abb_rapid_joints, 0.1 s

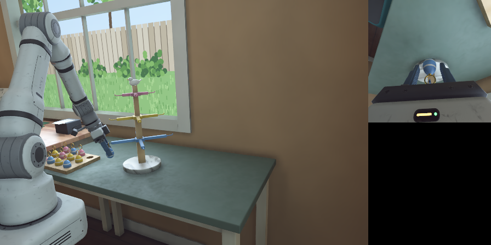R joints -28 29 119 -41 33 109, 520 156 98, 26 -26 -93, 71 70 0, 52. Torso joints 415. Camera -278 -691 487, 84 48 -24, 48 -88 -5
MoveAbsJ [-28.1,28.7,118.9,-41.1,32.6,108.5], vmax, fine, tool0;
g_MoveTo 52.2;
Set_torso [415.2];

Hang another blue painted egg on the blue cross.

MoveAbsJ [-29.0,26.4,118.9,-38.6,34.8,106.4], vmax, fine, tool0;
